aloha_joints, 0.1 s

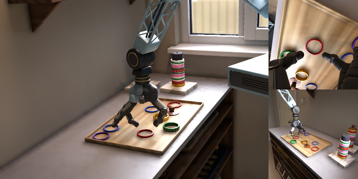R joints -82 47 -35 118 52 33 -37, 402 453 47, 0 0 -100, 70 71 -1, 57, tips 0 -41 165, 30 125 157, 0 39 168, -30 124 157. Torso joints 524. Camera -700 1263 671, 78 -54 -33, -59 -80 -8
[-1.424, 0.819, -0.619, 2.053, 0.909, 0.572, -0.647, 0.38, 0.000, -0.041, 0.165, 0.030, 0.125, 0.157, 0.000, 0.039, 0.168, -0.030, 0.124, 0.157, 0.524]

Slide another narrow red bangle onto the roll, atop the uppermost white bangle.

[-1.439, 0.827, -0.608, 2.038, 0.911, 0.571, -0.621, 0.38, 0.000, -0.041, 0.165, 0.030, 0.125, 0.156, 0.000, 0.039, 0.168, -0.030, 0.124, 0.157, 0.524]
